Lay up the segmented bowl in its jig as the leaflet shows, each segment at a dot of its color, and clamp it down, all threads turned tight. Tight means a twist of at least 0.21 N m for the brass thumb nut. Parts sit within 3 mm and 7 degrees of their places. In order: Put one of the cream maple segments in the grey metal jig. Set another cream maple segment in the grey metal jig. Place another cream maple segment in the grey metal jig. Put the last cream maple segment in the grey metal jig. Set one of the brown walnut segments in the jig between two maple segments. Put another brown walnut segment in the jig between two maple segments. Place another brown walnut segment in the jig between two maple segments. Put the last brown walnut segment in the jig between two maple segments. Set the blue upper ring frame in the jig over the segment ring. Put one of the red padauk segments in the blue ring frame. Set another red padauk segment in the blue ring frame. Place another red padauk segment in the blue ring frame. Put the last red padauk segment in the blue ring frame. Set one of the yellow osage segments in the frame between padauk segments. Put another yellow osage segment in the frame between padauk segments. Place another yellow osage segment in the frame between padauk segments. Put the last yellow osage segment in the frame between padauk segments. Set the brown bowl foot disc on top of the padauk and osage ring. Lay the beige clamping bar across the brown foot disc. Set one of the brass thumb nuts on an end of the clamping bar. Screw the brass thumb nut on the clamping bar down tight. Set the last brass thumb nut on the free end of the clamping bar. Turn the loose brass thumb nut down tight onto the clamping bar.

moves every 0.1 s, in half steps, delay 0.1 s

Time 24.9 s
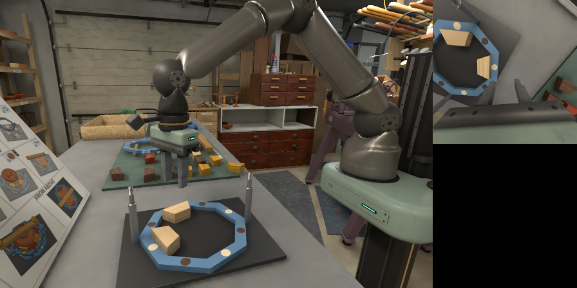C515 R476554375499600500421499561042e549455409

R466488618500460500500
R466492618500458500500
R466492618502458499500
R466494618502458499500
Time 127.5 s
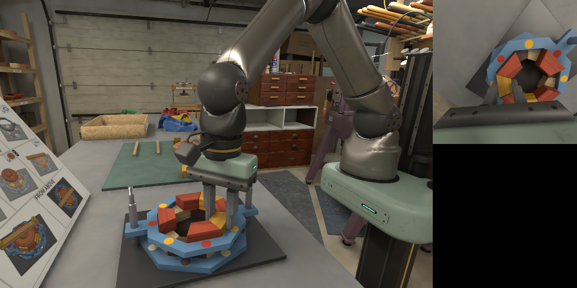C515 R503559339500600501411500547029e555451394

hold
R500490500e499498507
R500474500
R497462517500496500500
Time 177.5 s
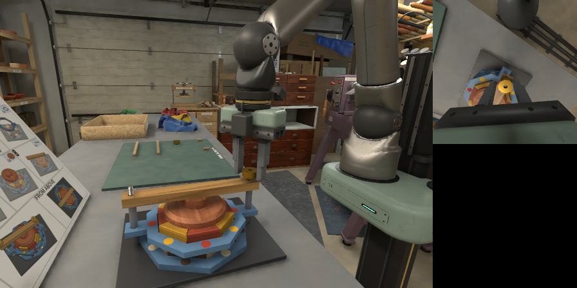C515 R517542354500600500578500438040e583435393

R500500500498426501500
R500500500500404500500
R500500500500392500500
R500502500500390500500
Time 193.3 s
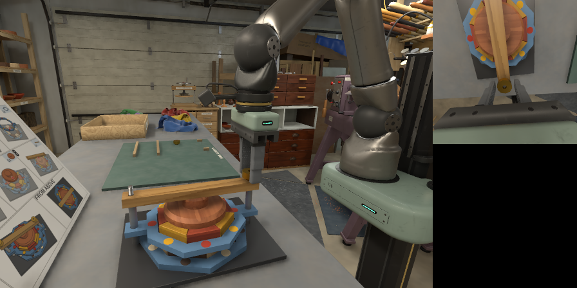C515 R517542354500600500463500593040e577436402

R500500500500392500500
R502500499500390500500
R500500500500390500500e483508524
R500500500500390500500
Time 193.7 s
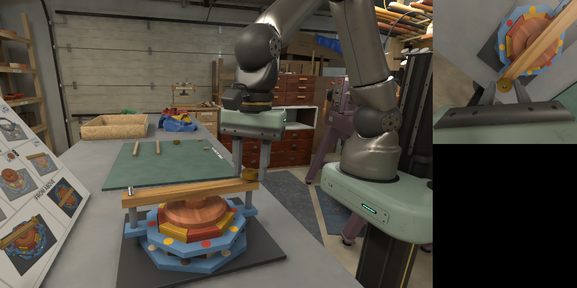C515 R517542354500600500406500535040e575437406

R498500501500392500500
R500500500500392500500
R500500500500392500500
R500500500500390500500
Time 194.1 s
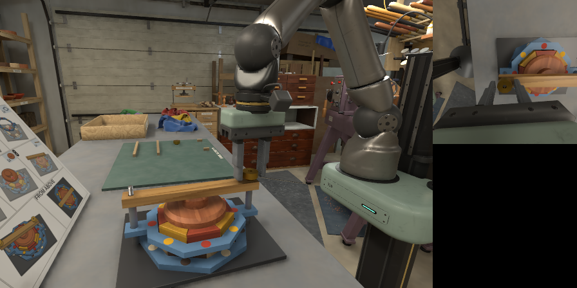C515 R517542354500600500407500463040e571439411

R500502500500390500500
R500500500500392500500e472518533
R500500500500408500500
R500500500500430500500
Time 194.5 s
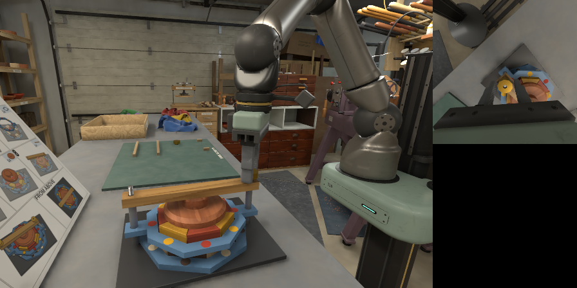C515 R517542354500600500475500403040e566442418

R502500499500460500500
R500500500500486500500
hold
hold
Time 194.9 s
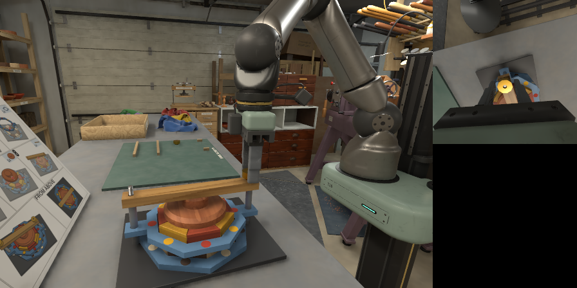C515 R517542354500600500510500400040e563444421

R500500500500500500478
hold
hold
hold
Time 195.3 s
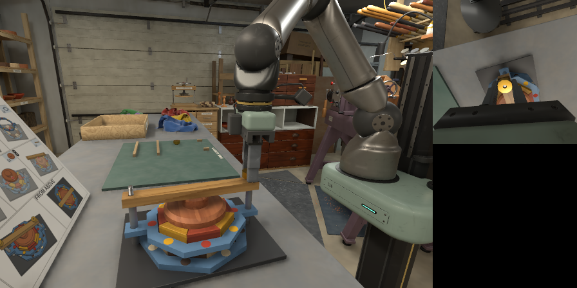C515 R517542354500600500510500400029e563444421

R500500500500510500500
R500500500500534500500
R500500500500562500500
R500500500500586500500
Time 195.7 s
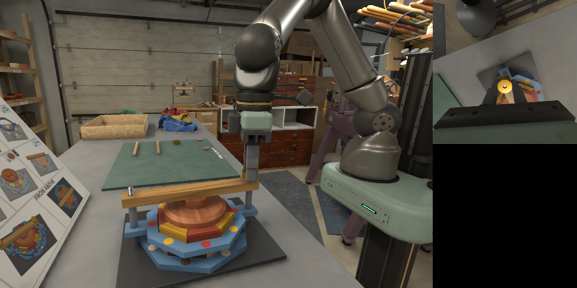C515 R517542354500600500492500400029e564443420

R500500500500602500500
R500500500500608500500
R500500500500608500500
R500500500500610500500
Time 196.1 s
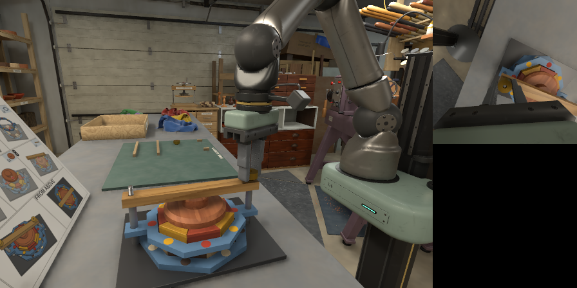C515 R517542354500600500424500435029e569439413

R500500500500610500500
R500500500500608500500
R500500500500610500500
R500500500500610500500
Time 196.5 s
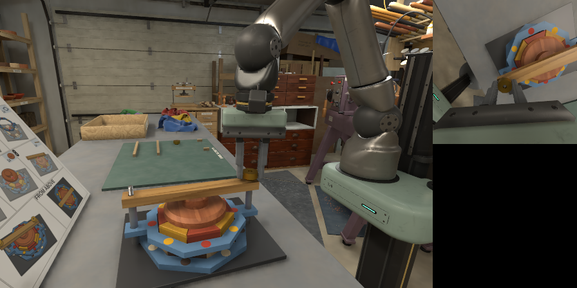C515 R517542354500600500401500513029e573437407

R498500501500608500500
R498500501500608500500
R498500501500610500500e506498488
R498500501500610500500
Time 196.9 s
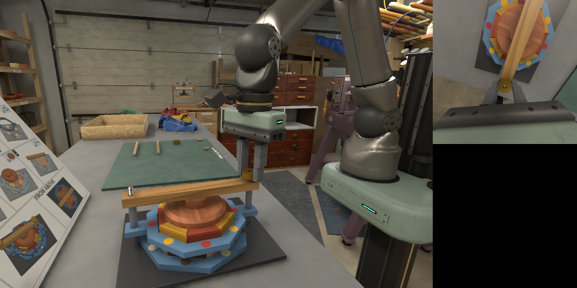C515 R517542354500600500443500582029e576436403

R498500501500608500500
R498500501500610500500
R498500501500610500500
R498500501500610500500
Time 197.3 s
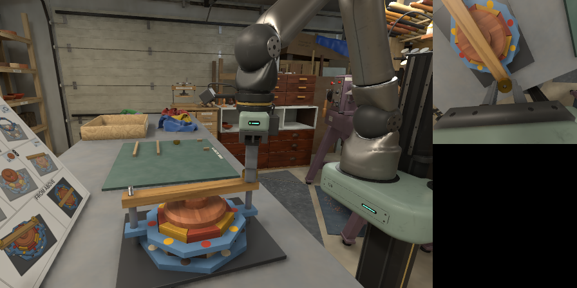C515 R517542354500600500524500597029e578436400

R498500501500608500500
R498500501500608500500
R498500501500610500500
R498500501500610500500
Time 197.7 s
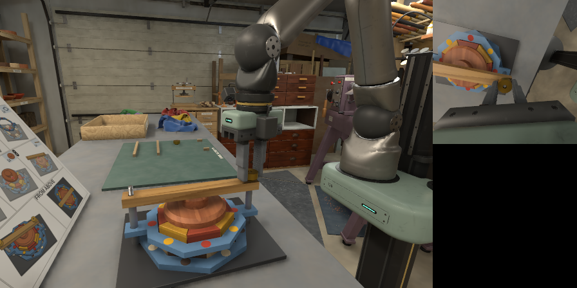C515 R517543354500600500588500547029e581435397

R498500501500610500500
R498500501500610500500
R498500501500602500500
R498500501500582500500
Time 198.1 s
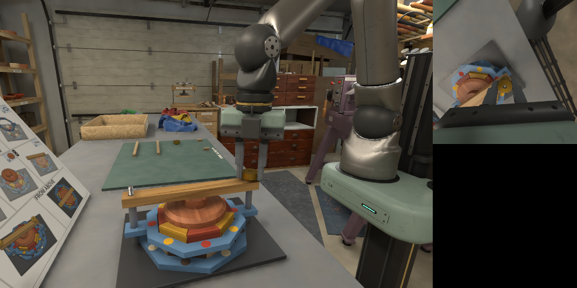C515 R517543354500600500594500466029e582435393

R498500501500556500500
R498500501500526500500
hold
R500500500500500500500
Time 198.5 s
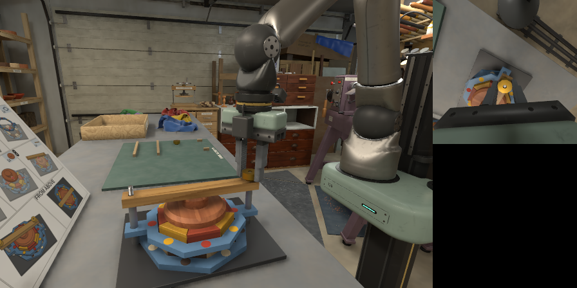C515 R517543354500600500577500436029e583435392

hold
hold
R498500501500500500511
hold
hold
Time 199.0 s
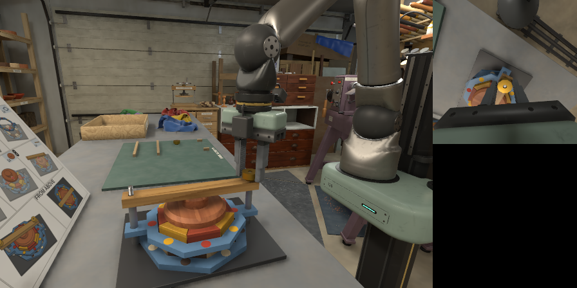C515 R517543354500600500577500436040e583435392

hold
R502500499500490500500
R502500499500466500500
R500500500500438500500e492500515
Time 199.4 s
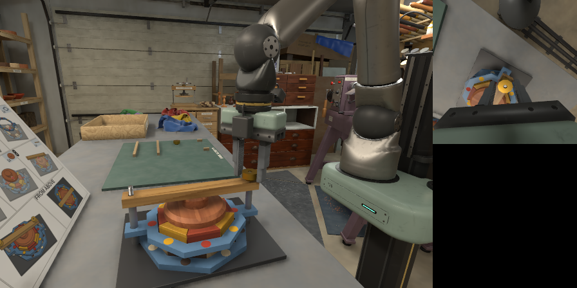C515 R517543354500600500581500441040e583435392

R501500502500412500500
R501500502499396498500
R500500500500390500500
R497500499500390500500
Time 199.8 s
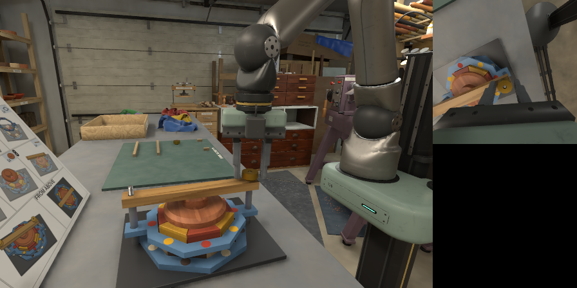C515 R517543354500600500600500506040e582435395

R500500500500390500500
R500500500500390500500
R501500502500390500500
R500502500500390500500
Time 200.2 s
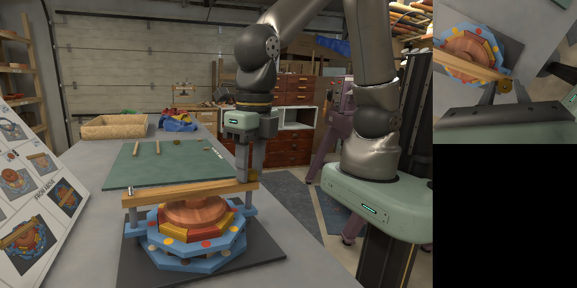C515 R517542354500600500561500579040e580435397

R500502500500388500500
R500500500500390500500
R500500500500390500500
R500500500502390499500e485504520
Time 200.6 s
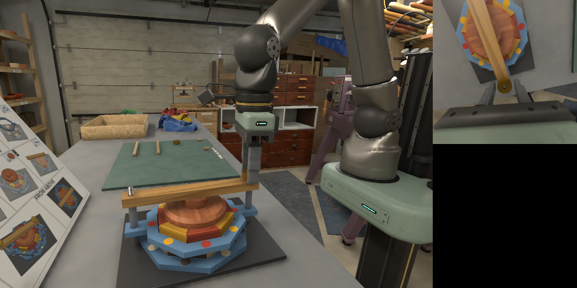C515 R517543354500600500481500598040e578436400

R500500500502390499500
R500500500500390500500
R500500500500390500500
R500500500500390500500
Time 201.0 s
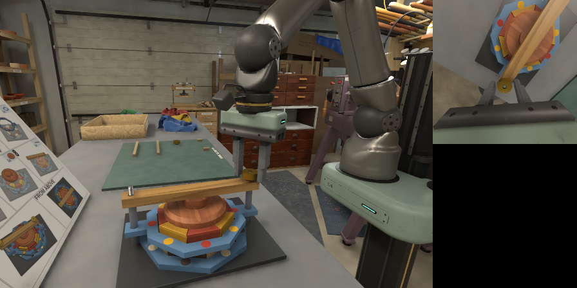C515 R517543354500600500414499551040e575437405

R500500500500390500500
R500500500499390498500
R500500500499390498500e478510528
R500500500500398500500
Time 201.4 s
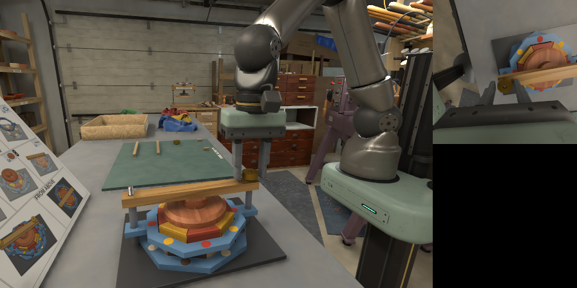C515 R517543354500600500405500469040e572438409

R500500500500416500500
R500500500500442500500
R500500500500472500500
hold
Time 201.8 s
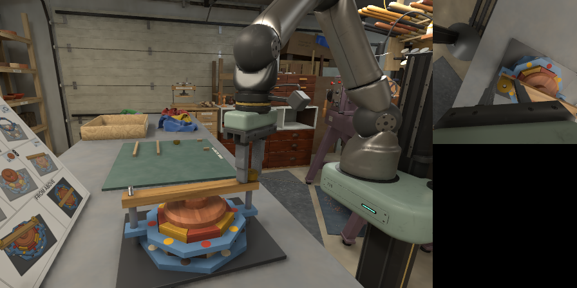C515 R517543354500600500435500424040e569440414

hold
hold
R500500500498502501478
hold
R500500500500500500500
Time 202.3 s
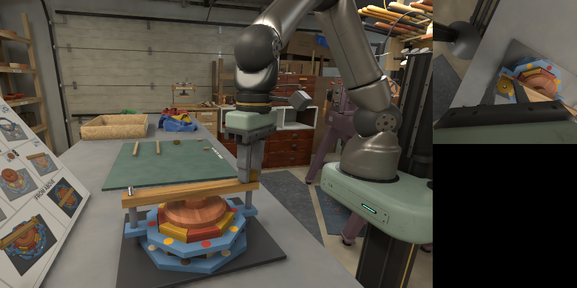C515 R517543354500600500436500423029e569440414

hold
R500500500500510500500
R500500500500532500500
R500500500500558500500
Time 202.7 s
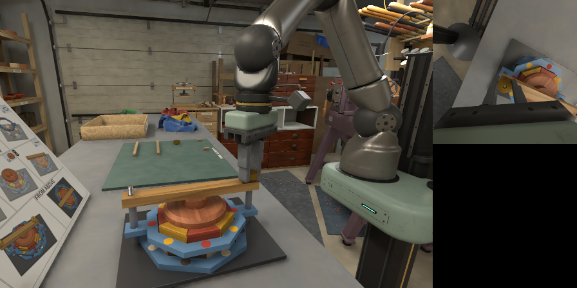C515 R517543354500600500431500427029e569440414

R500500500500584500500
R500500500500602500500
R500500500500608500500
R500500500500606500500
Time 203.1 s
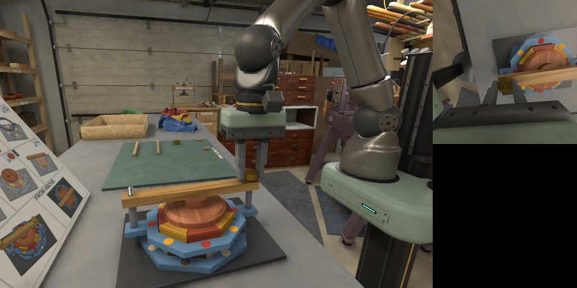C515 R517543354500600500401500486029e572438409

R500500500500606500500
R498500501500608500500
R498500501500608500500
R498500501500608500500
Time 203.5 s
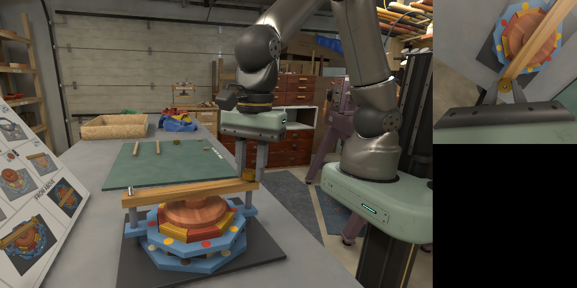C515 R517543354500600500422500563029e575437404

R498500501500608500500e506500488
R498500501500608500500
R498500501500606500500
R498500501500606500500
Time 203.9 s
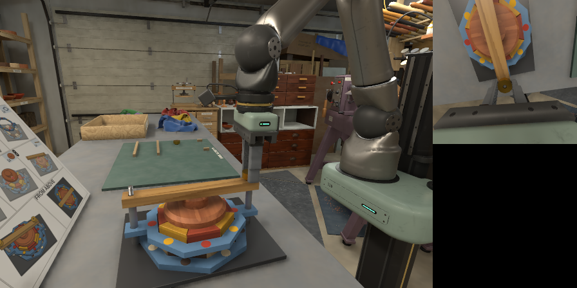C515 R517543354500600500493500600029e578436401

R498500501500608500500
R498500501500608500500
R498500501500608500500
R498500501500600500500
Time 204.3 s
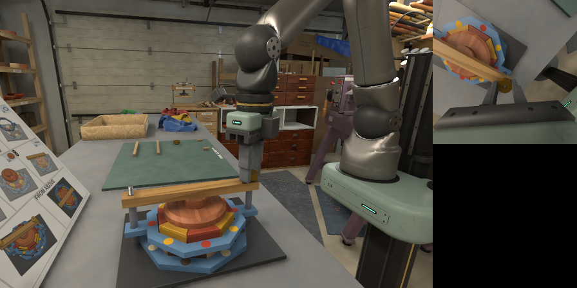C515 R517543354500600500561500579029e580436398

R498500501500580500500
R498500501500560500500
R498500501500544500500
R498500501500532500500
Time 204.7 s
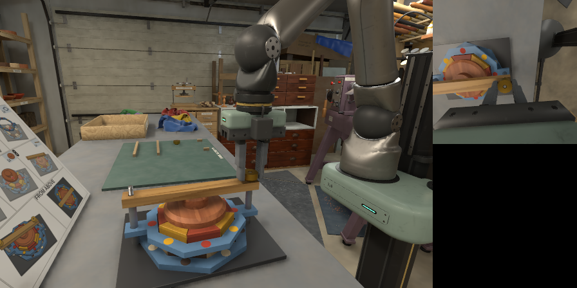C515 R517543354500600500597500525029e581435395

R498500501500528500500
R498500501500530500500
R498500501500530500500
R498500501500526500500
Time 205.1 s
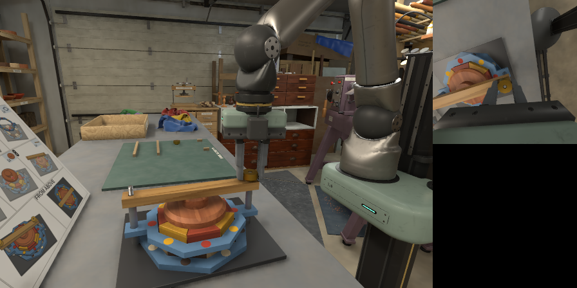C515 R517543354500600500600500503029e582435394

R500500500500516500500
hold
hold
R500500500500502500512
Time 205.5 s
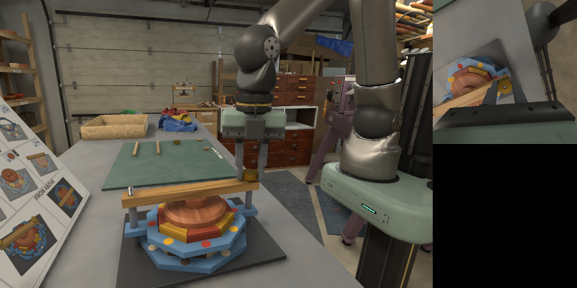C515 R517543354500600500600500495030e582435394

hold
hold
hold
R500494500
R500480500
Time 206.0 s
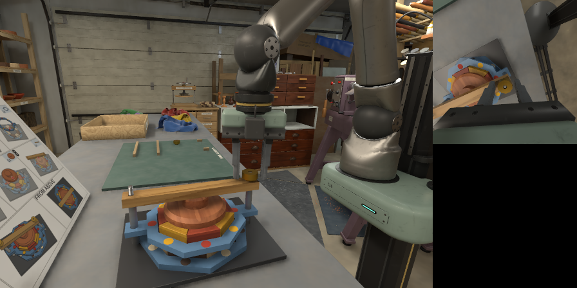C515 R517543354500600500600500494042e582435394

R495468509500496500500
R486468531500488500500
R476476560500478500500
R464484588499468503500
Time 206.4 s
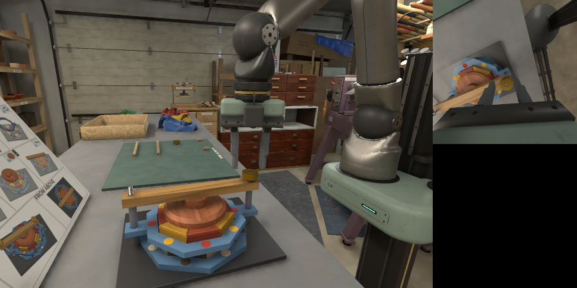C515 R516537357500600500600500498042e584434396

R456494607499462503500
R453502615501460502500
R453506615501458502500
R453510615501458502500
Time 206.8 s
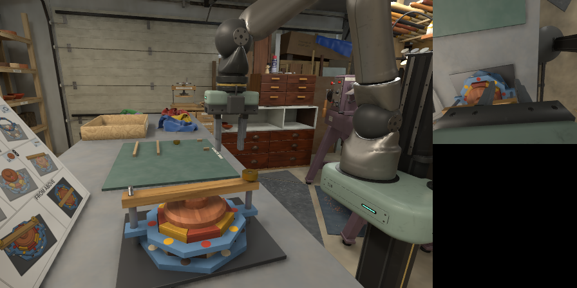C515 R507535379499600500597501525042e584433403

R453514615501458502500
R452514614501456502500e464512541
R453516615501456502500e462516547
R453518615502458504500
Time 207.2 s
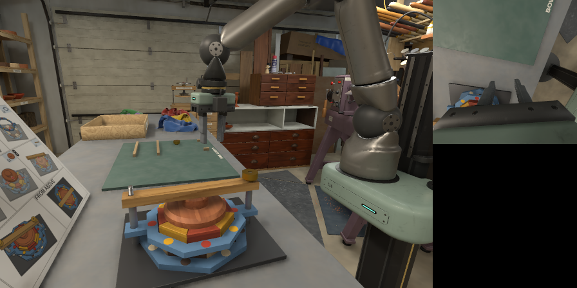C515 R496538405498600499583502555042e577436411

R454518613502458504500
R454518613502458504500
R453520615502458504500
R453520615502458504500
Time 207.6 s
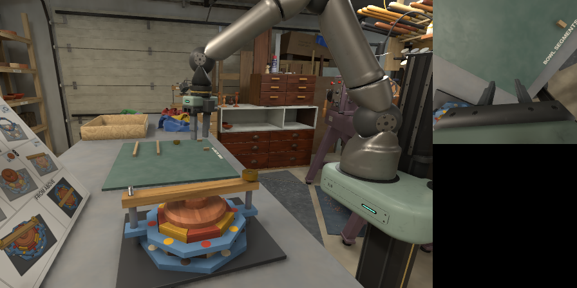C515 R486542431496600499562504579042e568441421

R452520614504458503500
R452522614504458503500
R454522613502458504500
R453522615502460504500
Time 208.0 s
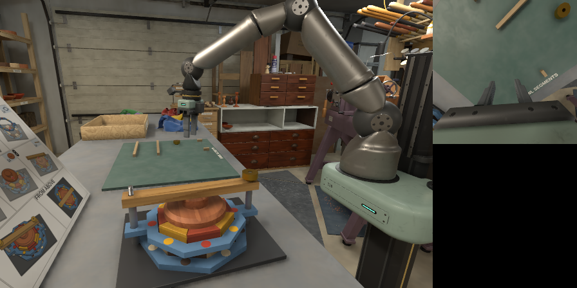C515 R476546456495600499533503594042e558450435

R453522615504460503500
R454522613504458503500
R455522610504458503500
R455522606504462503500
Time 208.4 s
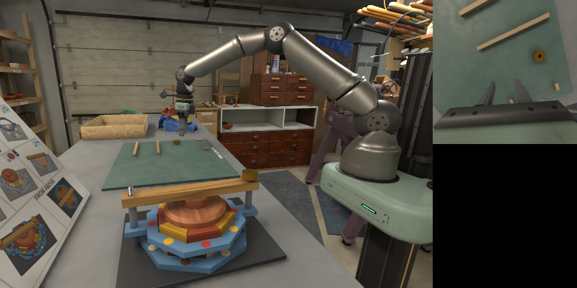C515 R466551482493600498502502600042e549466450

R459522591502466504500
R471522565502476504500
R481516538502486504500
R490508516
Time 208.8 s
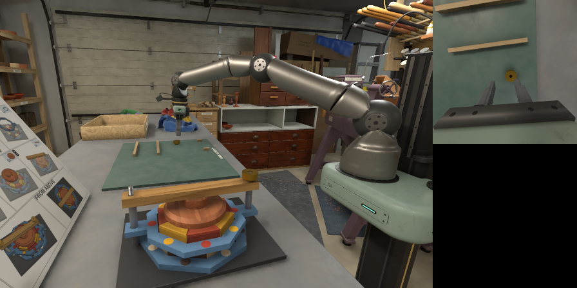C515 R458556501493600497477501597042e542488461

hold
hold
hold
R498510501
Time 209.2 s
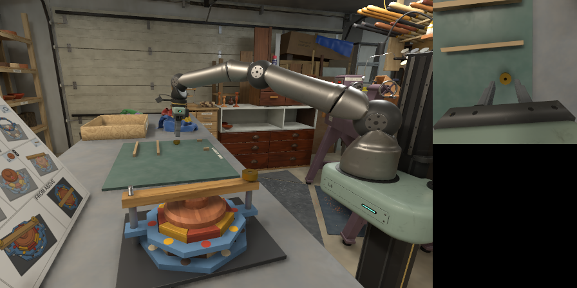C515 R456558503492600498475500597042e541491462

R498522501
R496532500
R496534500500498500500
R498528501
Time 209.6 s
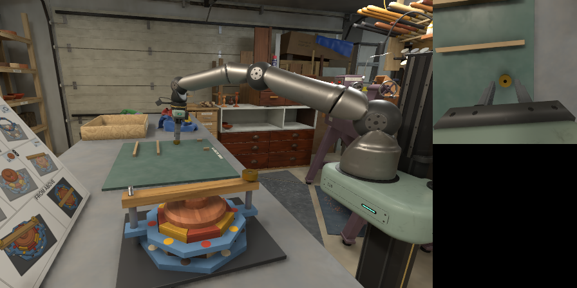C515 R456562504492600498475500597042e540493462

R500520500
R500514500
R500508500
R500502500
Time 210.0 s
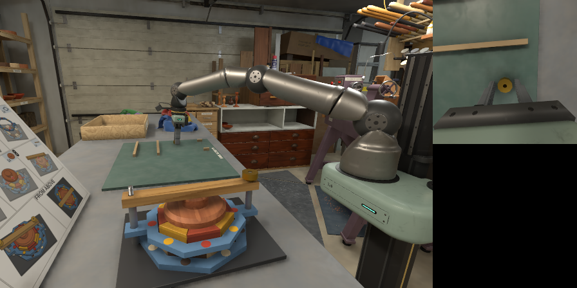C515 R456567504492600498474500597042e539495462

hold
hold
R500500500500500500476
hold
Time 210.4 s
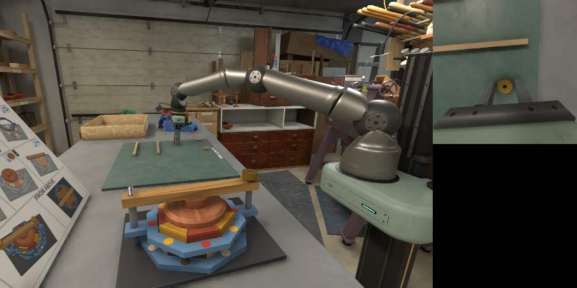C515 R456567504492600498474500597042e539495462

hold
hold
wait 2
R500486500
R501470493502498499500
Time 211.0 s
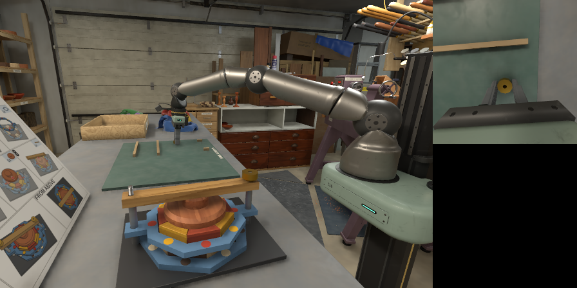C515 R456567504492600498474500597031e539495462

R502464468502486499500
R503468441502470499500
R504470416504456498500
R507470395505448497500e519426466
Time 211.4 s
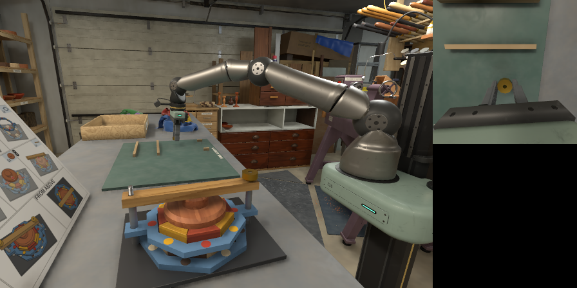C515 R456561499492600498466499594031e541487459

R507472384504444498500e520432464
R507472384504442498500
R507474384503440496500
R507474384503440496500
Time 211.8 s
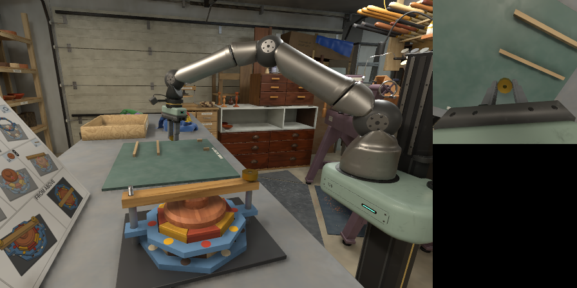C515 R457554472494600499428497569031e545471451

R507476384503442496500
R507476384501444497500
R507476384501442497500
R507474386501442497500
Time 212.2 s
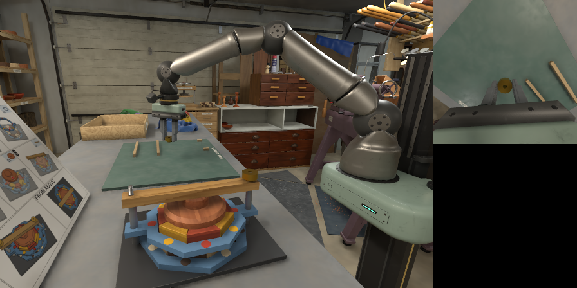C515 R459549446497600499405498530031e547464442

R507476384500442496500
R507476384500442496500
R507478384501442497500
R506478382499442498500
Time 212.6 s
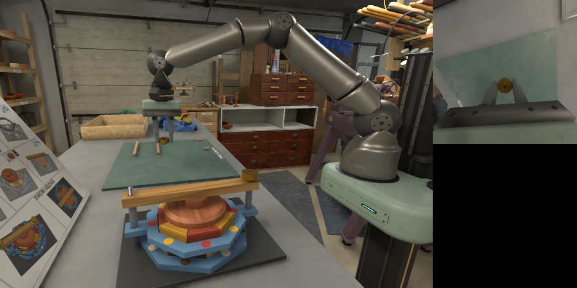C515 R460544421500600499401500485031e546460433

R506478382498442496500
R507480384498440496500e483514464
R507480384498440496500
R507482384498442496500
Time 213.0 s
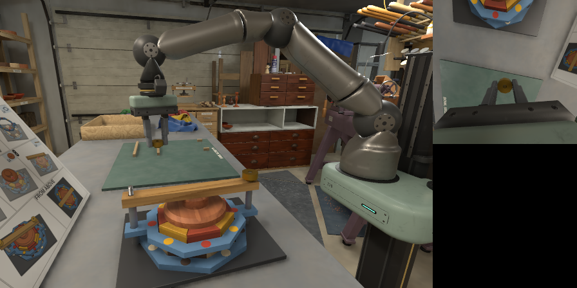C515 R462539394503600499418502443031e543462424

R508484381496442497500
R508486381496442497500
R506488382496442497500
R506492382496442497500
